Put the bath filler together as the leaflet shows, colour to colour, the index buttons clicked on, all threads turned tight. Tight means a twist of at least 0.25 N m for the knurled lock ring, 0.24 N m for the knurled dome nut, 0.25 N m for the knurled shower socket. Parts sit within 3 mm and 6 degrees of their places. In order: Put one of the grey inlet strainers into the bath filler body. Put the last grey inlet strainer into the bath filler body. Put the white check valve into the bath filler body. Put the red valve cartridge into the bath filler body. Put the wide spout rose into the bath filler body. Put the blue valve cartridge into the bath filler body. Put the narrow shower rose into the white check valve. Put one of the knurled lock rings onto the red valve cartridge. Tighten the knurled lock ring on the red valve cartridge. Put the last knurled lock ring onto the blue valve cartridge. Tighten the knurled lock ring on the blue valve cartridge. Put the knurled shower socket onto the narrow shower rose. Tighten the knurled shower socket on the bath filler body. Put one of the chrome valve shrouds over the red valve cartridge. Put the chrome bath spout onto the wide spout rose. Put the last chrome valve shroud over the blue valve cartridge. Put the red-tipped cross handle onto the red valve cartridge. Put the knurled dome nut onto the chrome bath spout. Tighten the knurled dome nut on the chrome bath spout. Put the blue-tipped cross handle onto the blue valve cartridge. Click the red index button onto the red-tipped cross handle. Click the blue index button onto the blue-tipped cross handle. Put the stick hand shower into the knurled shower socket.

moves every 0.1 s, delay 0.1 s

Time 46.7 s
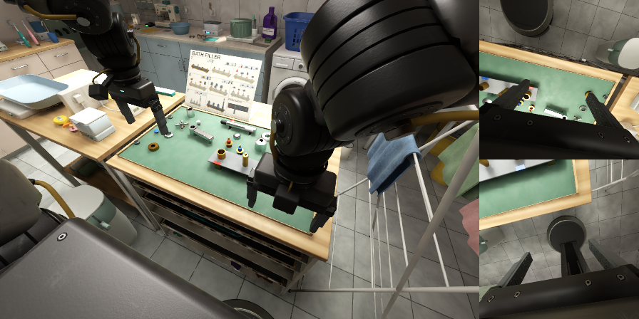C546 R520584292500600500591500458110e579497281 L436578356500600500409500542110e391492314

hold
R500497500 L500497500
R500490500e500491500 L500490500e500491500
R500482500e500482500 L500482500e500482500
R500476499e500476499 L500475499e500476499
R501475499e500476498 L500474499e501476499
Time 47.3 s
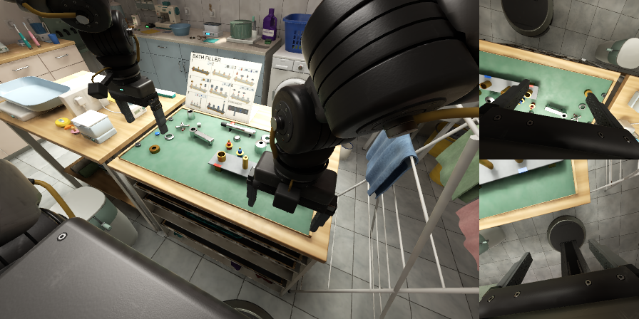C546 R519583293500600500591500458110e579498281 L436577356500600500409500542110e391493314

R500476499e501477499 L500476499e501477499
R500478500e500479500 L501479500e500479500
R500484500e500482502 L501484500e499482502
R500492500e500490503 L500492500e499489503
hold
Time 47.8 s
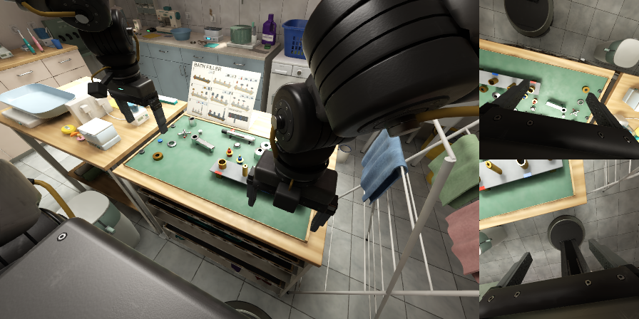C546 R519583292500600500591500458110e579498281 L436577356500600500409500542110e391493314

hold
hold
hold
hold
B500500503
B500500510
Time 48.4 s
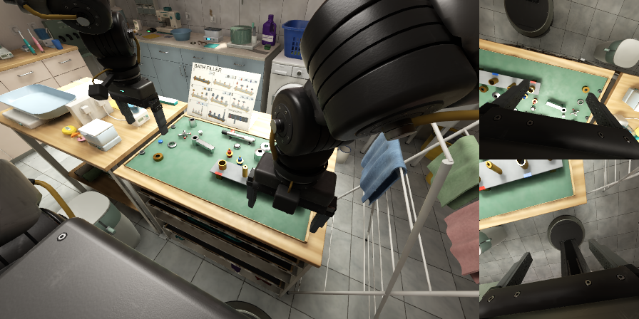C546 R519584292500600500591500458110e579497281 L436578356500600500409500542110e391492314

B500500519
B500500527
B500500534
R499500500 L498500499 B500500541
B500500548
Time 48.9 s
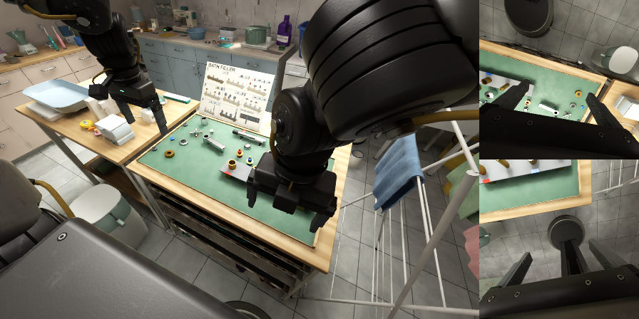C546 R519584292500600500591500458110e579497281 L436578356500600500409500542110e391492314

B500500554
B500500560
B500500565
B500500569
L499499499 B500500573
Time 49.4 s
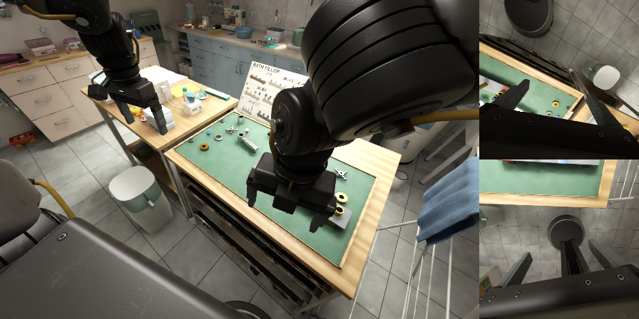C546 R519584293500600500591500458110e579497281 L435578356500600500409500542110e391492314

L499499499 B500500577
R499499499 B500500579
B500500582
B500500583
R500500500 B500500582
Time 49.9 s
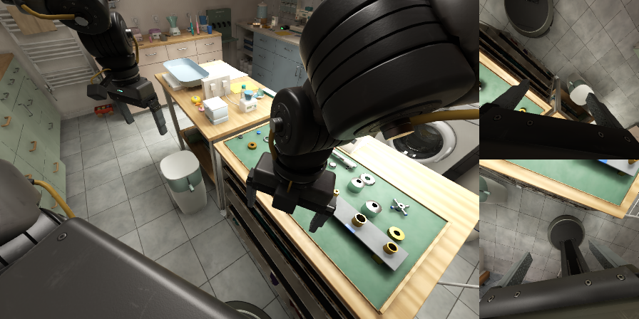C546 R519584292500600500591500458110e578497281 L435578356500600500409500542110e391492313

B500500581
B500500581
B500500579
B500500576
B500500573
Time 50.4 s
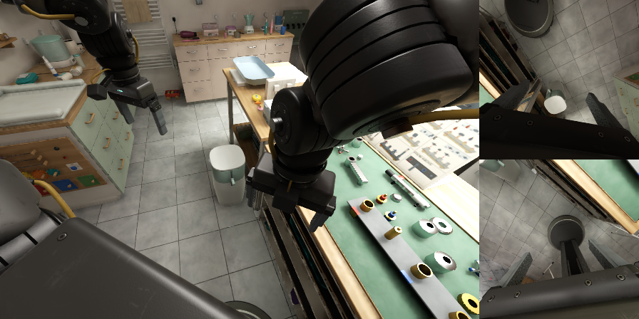C546 R519584293500600500591500458110e578497281 L435578356500600500409500542110e391492313

B500500568
B500500564
R501500499 B500500557
B500500551
L502500500 B500500545
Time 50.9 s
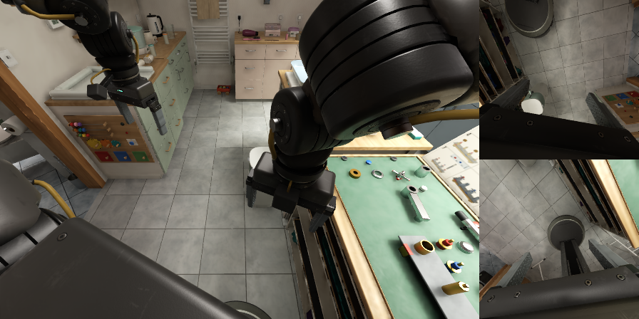C546 R519584293500600500591500458110e579497281 L435578356500600500409500542110e391492314

B500500538
B500500531
B500500523
B500500516
R502500499 L502499500 B500500508
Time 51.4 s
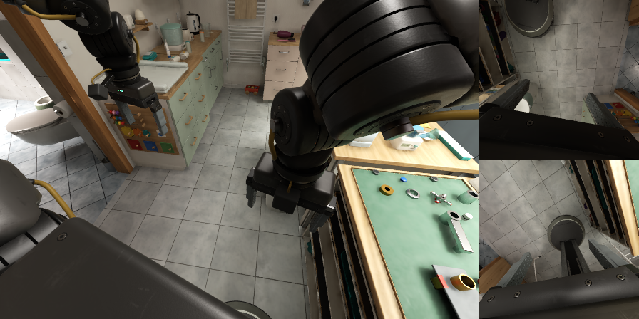C546 R519584293500600500591500458110e579497281 L435578356500600500409500542110e391492314

B504500502
B514500499
B528500499
R502501505 B541500499
B551500500
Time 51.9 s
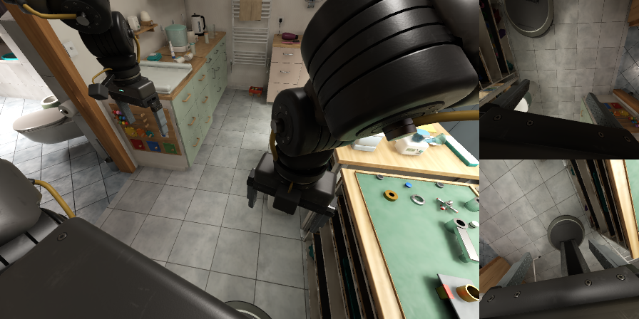C546 R520583293500600501591500458110e580498283 L436577356500600501409500542110e392493316

B558500500
L501501502 B560500500
B558500500
B554500500
B547500500
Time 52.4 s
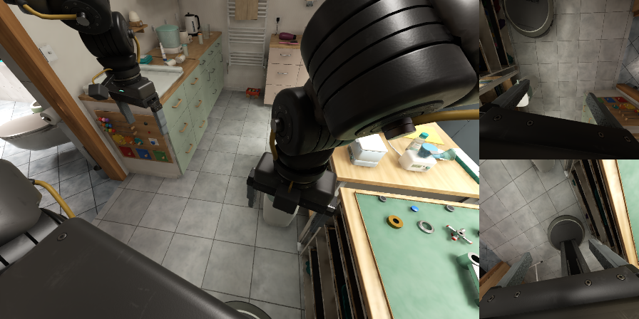C546 R519584292500600500591500458110e578497280 L435578356500600500409500542110e391492313

B537500500
B524500500
hold
B501500497
B499500491
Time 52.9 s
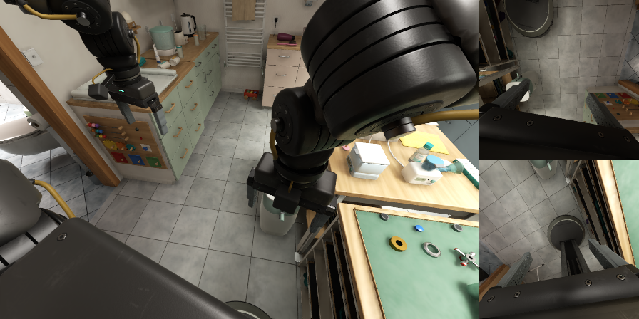C546 R519584292500600499591500458110e578497279 L435578355500600499409500542110e390492312

B500500485
B500500479
B500500473
L502501502 B500500468
L501499498 B500500463
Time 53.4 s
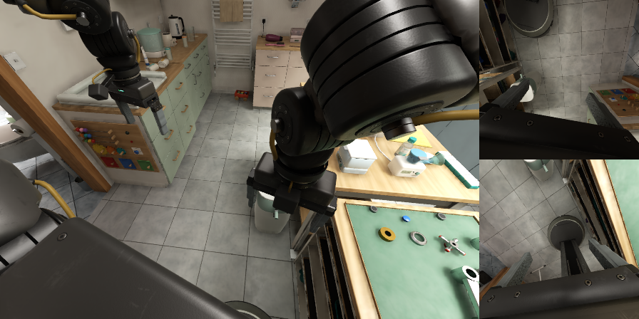C546 R520584292500600500591500458110e579497280 L436578356500600500409500542110e391492313

B500500458
R501500498 L501499499 B500500452
B500500447
B500500443
B500500438
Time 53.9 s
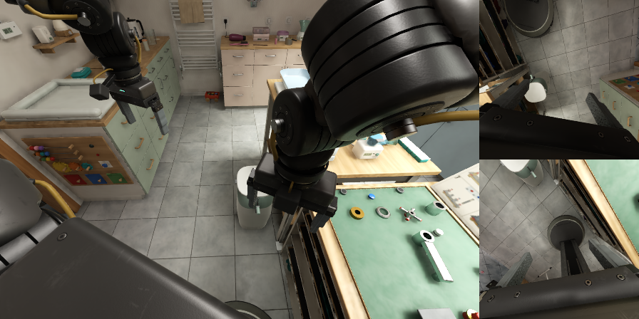C546 R520584292500600500591500458110e579497281 L436578356500600500409500542110e392492314

B500500434
R501499498 B500500432
L501499499 B500500429
B500500425
B500500421
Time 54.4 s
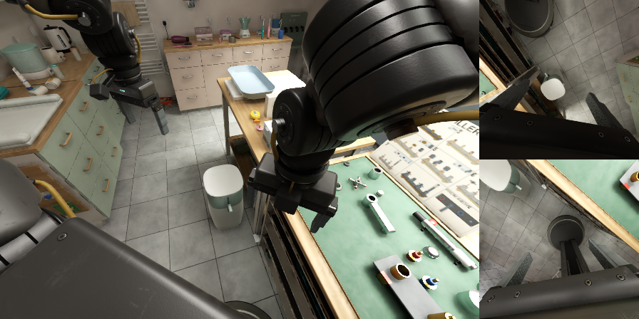C546 R520584292500600500591500458110e579497281 L436578356500600500409500542110e392492314

B500500419
B500500419
L501499499 B500500418
B500500417
B500500415
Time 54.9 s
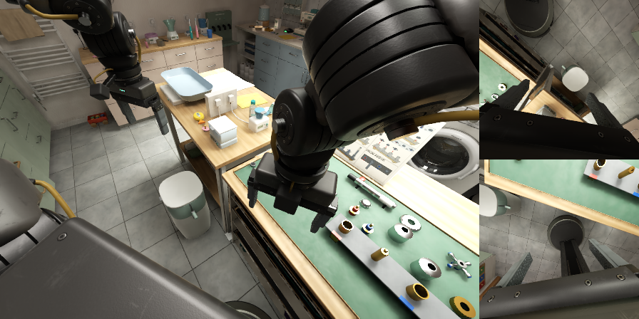C546 R520584292500600500591500458110e579497281 L436578356500600500409500542110e392492314

B500500414
B500500417
B500500417
B500500417
B500500419
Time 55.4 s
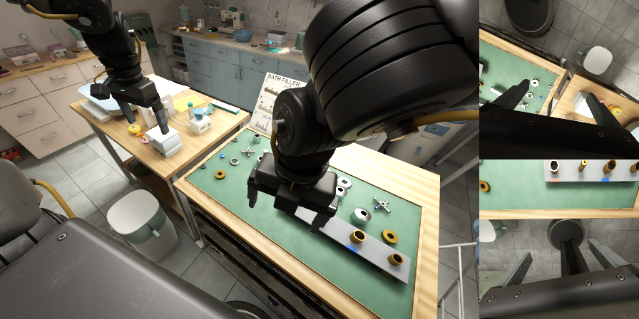C546 R520584292500600500591500458110e579497281 L436578356500600500409500542110e392492314

B500500421
B500500423
B500500426
B500500431
B500500434
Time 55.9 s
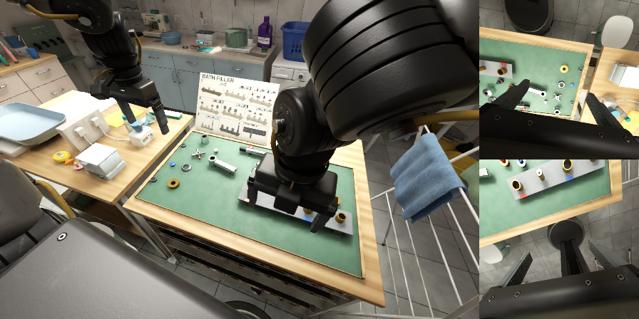C546 R520584292500600500591500458110e579497281 L436578356500600500409500542110e392492314

B500500437
B500500442
B500500447
L499500499 B500500450
B500500455
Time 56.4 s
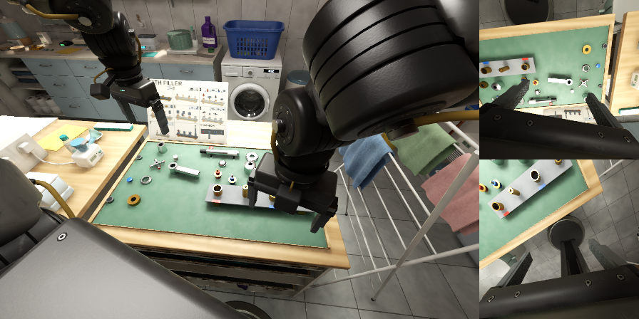C546 R520584292500600500591500458110e579497281 L436578356500600500409500542110e392492314

B500500461
R499500500 B500500466
B500500472
L499500500 B500500478
B500500483
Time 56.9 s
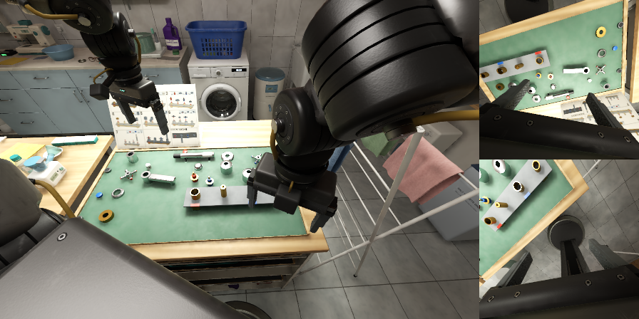C546 R520584292500600500591500458110e579497281 L436578356500600500409500542110e391492314

L498500499 B500500489
hold
hold
hold
R511500496500502500500 B500500500
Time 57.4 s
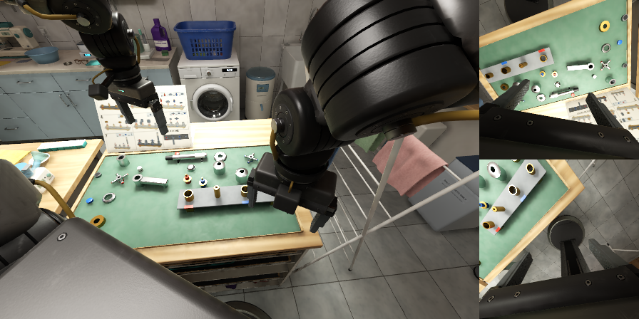C546 R520584293500600500591500458110e579497281 L435578356500600500409500542110e391492314

R524500491500504500500
R536500486500505500500
R543500484500506500500
R547500482500507500500
R547500482500508500500
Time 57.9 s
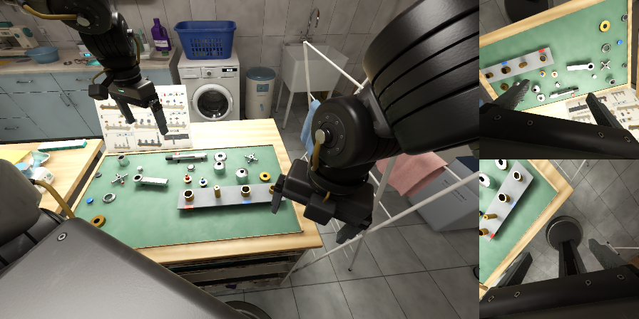C546 R533584288500600500587500451110e592498277 L436578356500600500409500542110e391492314

R547500482499508500500
R548500482499508500500e544500466
R548500482500508499500e539492458
R547499481500507499500e536494456
R537499484500506500500e528498463
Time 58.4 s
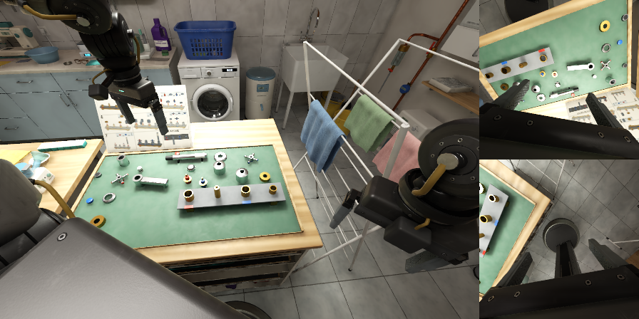C546 R558584278500600500579500439110e616498260 L436578356500600500409500542110e391492314

R526500489499504500500e508479462
R521500493499503499500e483453454
R520499493500503499500e467443451
R522499492500504500500e457447455
R527499490500505500500e458458462
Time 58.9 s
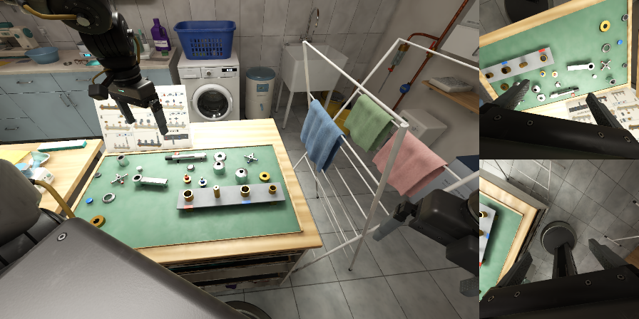C546 R573584272500600500574500433110e616483237 L435578356500600500409500542110e391492314

R531499489500506500500e480479469
R533500489500505500500e513501475
R535501488500505500500e534516476
R534501487500505500500e537521476
R528501489500505500500e531520480
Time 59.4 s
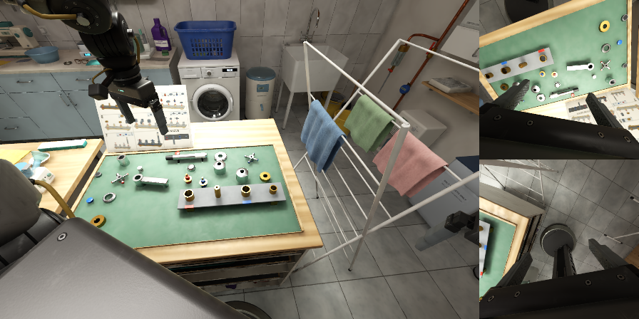C546 R589584266500600500568500427110e614475220 L436578356500600500409500542110e391492314

R519500492e522517486
R508499496499502499500e510509494
hold
R499500501
hold
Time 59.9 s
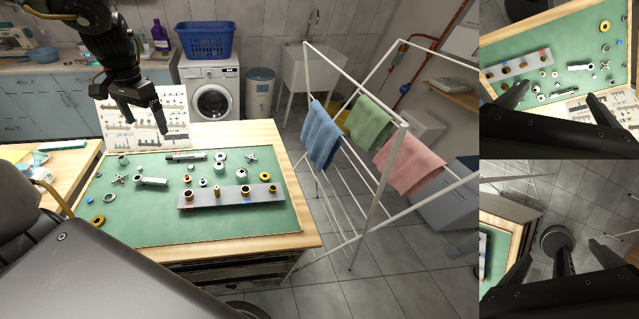C546 R598584263500600500564500423110e623482214 L436578356500600500409500542110e391492314

hold
L499499499
L495499500
L490500501501501499500
L486500502502502499500
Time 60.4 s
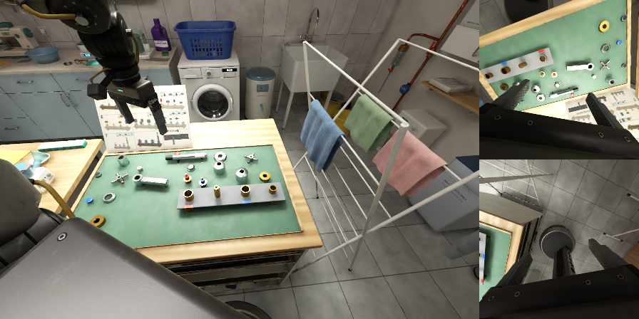C546 R598584263500600499564500423110e623482214 L435578356500600500409500542110e390493314

L482500502502503499500e488502489
L479501501502503499500e486503488
L477502500502503498500e482506486
L474503499502504498500e479509484
L471506499503505497500e477512483
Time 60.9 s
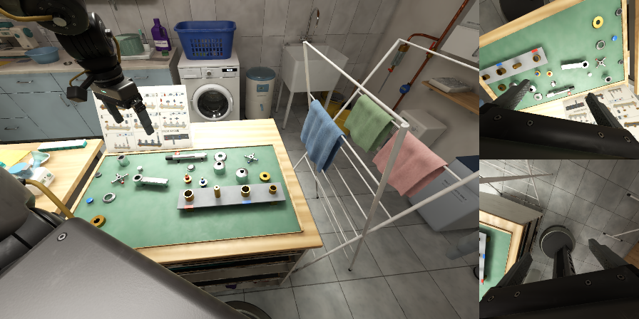C546 R598584263500600499564500423110e623482214 L425578357503600503412501547110e383495308

L470509498503506497500e476515482
L470512496502508497500e476518483
L471516494502509497500e476522484
L474519493502510497500
L477523493502512496500
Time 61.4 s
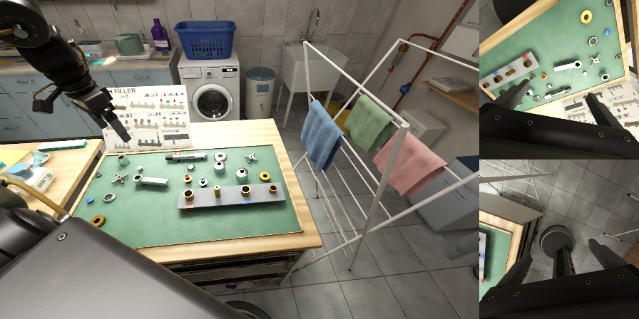C546 R598584263500600499564500423110e623482214 L410584355510599507419504558110e370504299

L481527492502514496500
L486531492502516496500e480535491
L492534492502518496500e482539495
L498535494502519495500e486539499
L504536494502521495500e490538503
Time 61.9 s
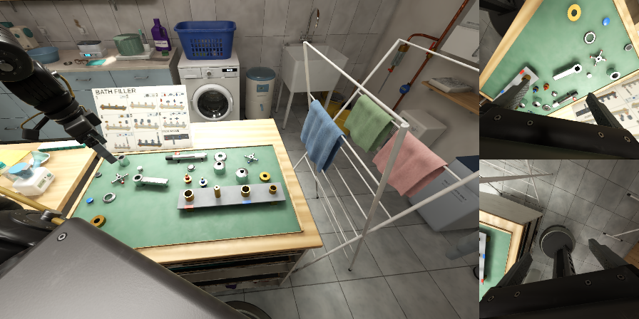C546 R598584263500600499564500423110e623482214 L401599351520598506438508578110e358522293

L510536495502524496500e493538508
L516536496503526497500e497539513
L520534498504527497500e500537515
L523531499505529497500e503532517
L525528501505530498500e507526522
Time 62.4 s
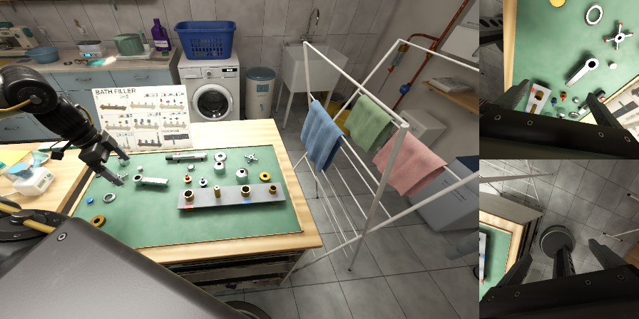C546 R598584263500600499564500423110e623482214 L407618349529596500478507597110e355542297

L526524502505530499500e510522525
L525521503506531499500
L525517504507531500500e513518524
Re501500501 L523514506507531501500e516510526
L520510507507531502500e516504526
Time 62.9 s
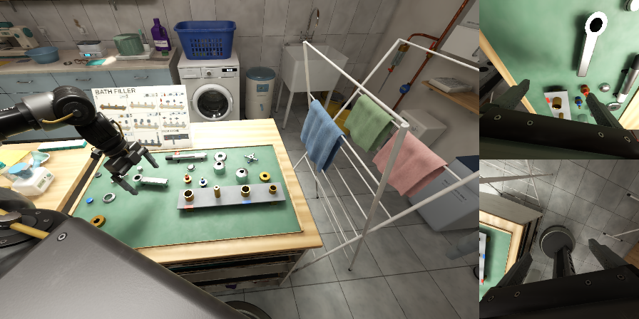C546 R598584263500600499564500423110e623482214 L420630350530595493534496594110e361554310

L519507510508534503500e519500528
L516505510508533505500e520495528
Re501499502 L511502510507528505500e517492522
Re501501501 L507500510507525505500e515490518
L504498510506523506500e515490517
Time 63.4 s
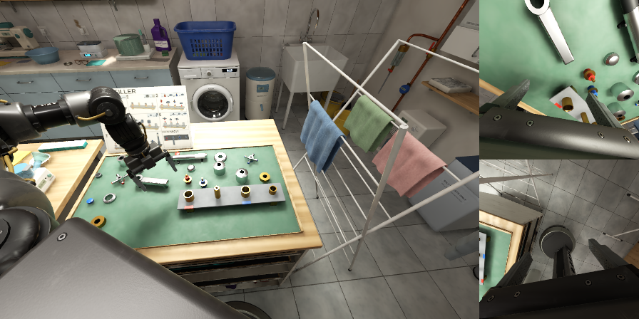C546 R598585263500600499564500423110e623482214 L428635355519598491578490561110e370554322

L501496510506520506500e515489513
L500495510505518506500e511488512
L499494510504516505500e512488510
L499494509503514505500e510488509
L498495507503512504500e508490506
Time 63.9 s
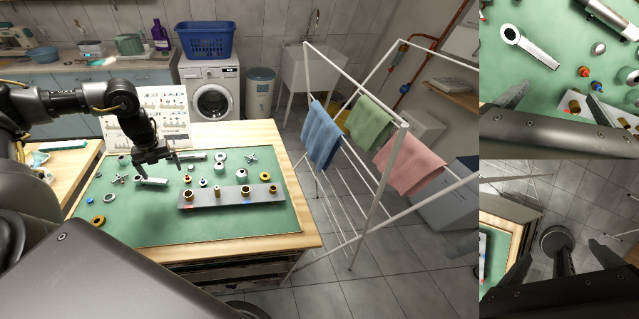C546 R598584263500600500564500423110e623482214 L429632360507600496596494527110e377548330

L498496506503510504500e506493505
L498496505502507503500e503494503
L498497503501504502500e503495502
hold
hold
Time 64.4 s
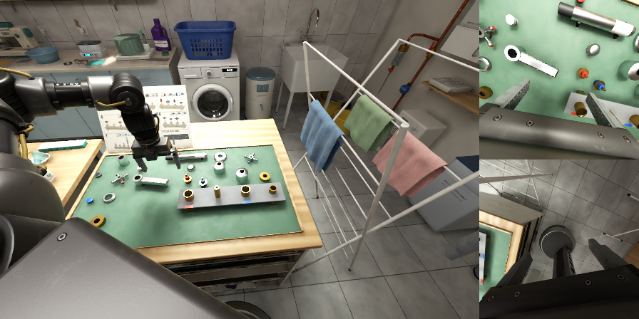C546 R598584263500600499564500423110e623482214 L428630363500600500599500512110e380543332

hold
L489500496500500500460
L476501492500500500460
L464503488500500500460
L458506485500500500460
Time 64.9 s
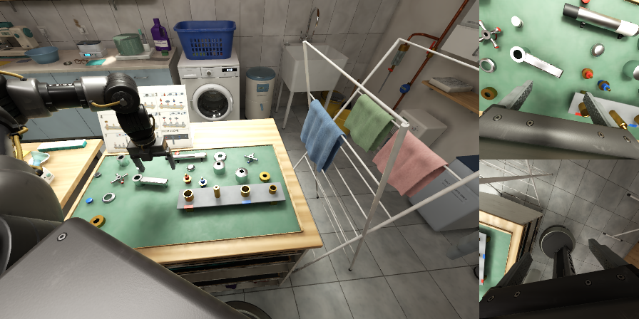C546 R598584263500600499564500423110e623482214 L423630362500600500599500511092e376544329

L454508483500500500471
L454508482
L463507485
L474506489
L478506490
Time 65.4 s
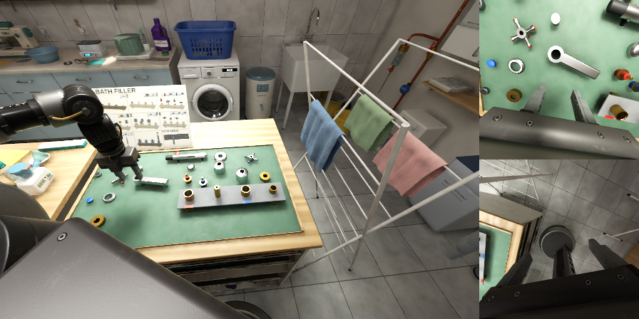C546 R598584263500600499564500423110e624482214 L401633354500600500599500511048e362552311

L478505490
Re500499500 L471507486e487504475
L462510480e484500467
L456512475e484496462
L456513475e486492462
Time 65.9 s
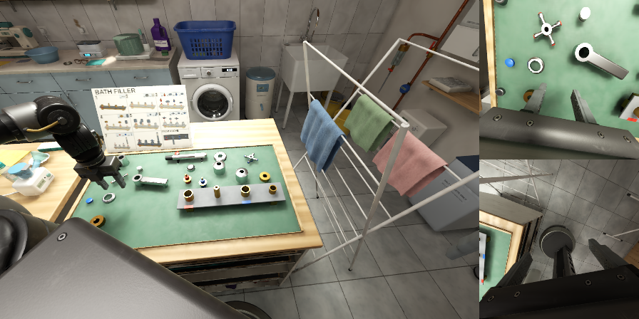C546 R598584263500600499564500423110e623482214 L386638346500600500599500511048e355555298

L458514474e489486465
L458515472
L459515471
L460516471
L464515473
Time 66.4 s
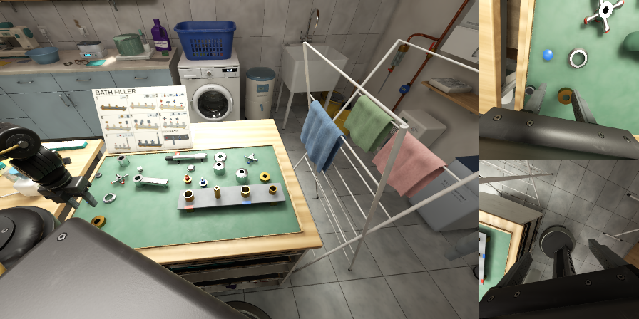C546 R598585263500600499564500423110e623482214 L363646332500600500599500511048e349551280

L470514477e497500479
L478511483
L485508488
L492505493
hold
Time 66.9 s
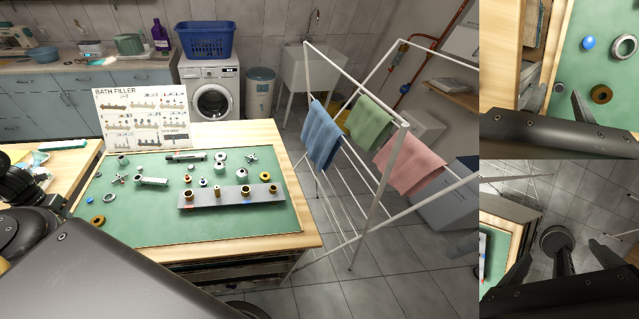C546 R598584263500600500564500423110e623482214 L349652322500600500599500511048e348549270

hold
L500500500
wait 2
L500500500500504500500
L501500500500509500500
L501499500500513500500
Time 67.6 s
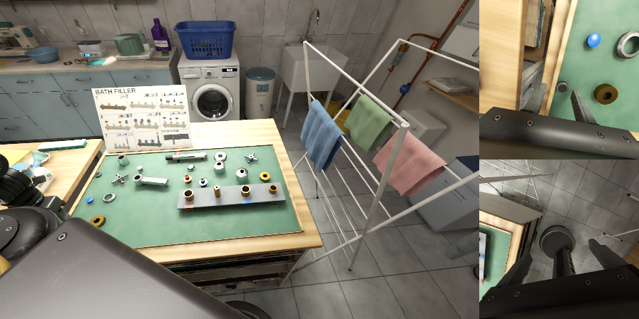C546 R598584263500600499564500423110e623482214 L348652321500600500600500509048e348549270

L501499500500516500500
L501500500500518500500
L501500500500518500500e500499501
L501499500500518500500
L500499500500518500500
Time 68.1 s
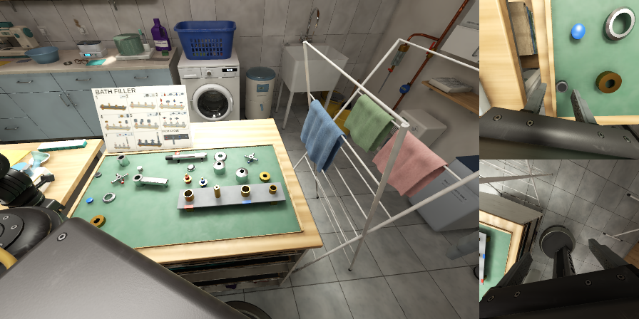C546 R598584263500600499564500423110e623482214 L349652321500600500598500480048e348548271

L501500500500518500500
L501500499500519500500
L501500500500519500500e500500500
L501500500500518500500
L501500499500518500500
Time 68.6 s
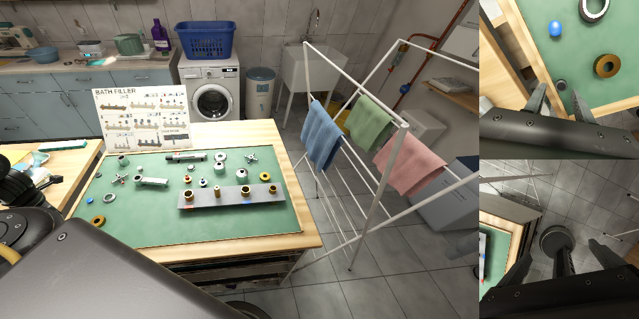C546 R598584263500600499564500423110e623482214 L349652321500600500585500448048e348546272

L500500499500518500500
L500499500500518500500
L501499500500518500500
L501500500500519500500
L501500500500518500500
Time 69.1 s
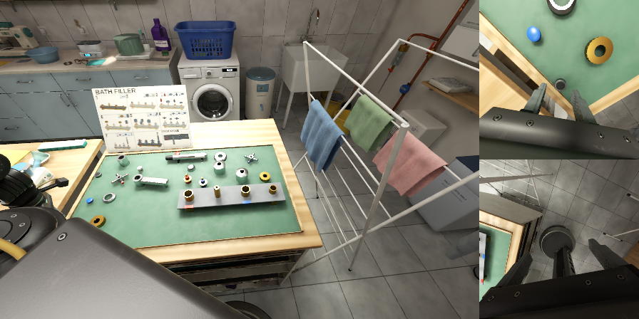C546 R598584263500600499564500423110e623482214 L349652321500600500563500422048e348545273

L501500500500518500500e500499500
L501500500500518500500
L501500499500518500500
L501500500500518500500
L501500500500515500500
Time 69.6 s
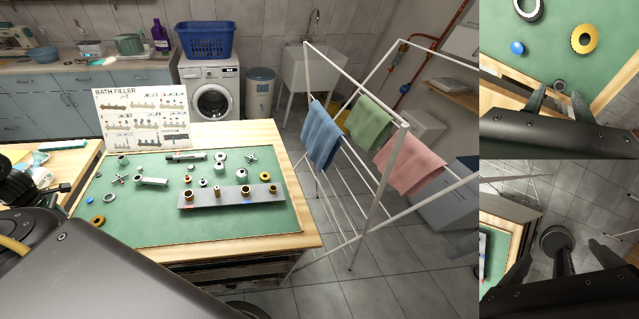C546 R598584263500600499564500423110e623482214 L350652321500600500534500406048e349543273

L501500500500512500500
L500500500500510500500e499501497
L500500500500508500500
R500500500
L500500499500501500500
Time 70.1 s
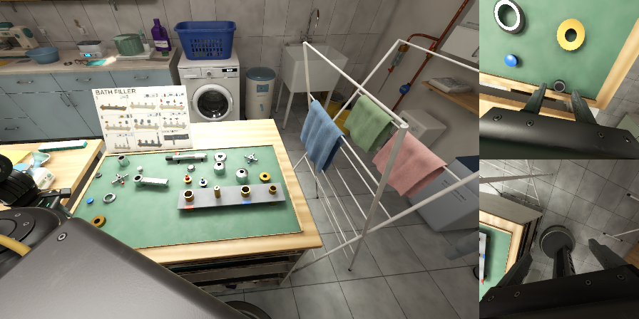C546 R598584263500600499564500423110e623482214 L350653321500600500512500401048e349544274

hold
hold
hold
L501505500
L502510500
L502512501
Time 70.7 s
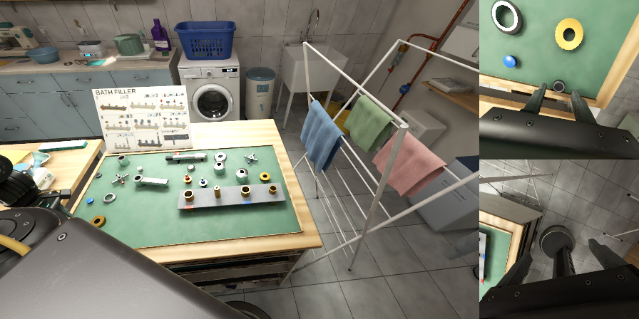C546 R598584263500600499564500423110e623482214 L350654321500600500511500401048e349544274

L501511500
L500508500
L500505500
L500502500
hold
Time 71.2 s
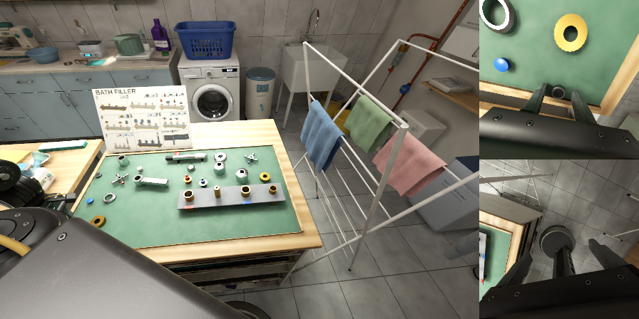C546 R598584263500600499564500423110e624482214 L351659321500600500511500401048e349546277

hold
L500500500500500500460
L500500500500500500460
L500500500500500500460
L500500500500500500460
L500500500500500500469
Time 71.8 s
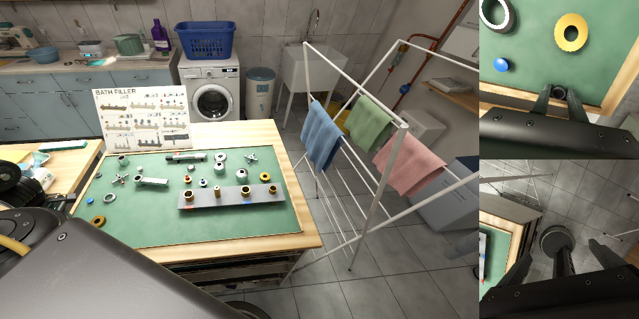C546 R598584263500600499564500423110e623482214 L350659321500600500511500401025e349546277

hold
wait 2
L502490501
L505480502
L511479506
L519484510
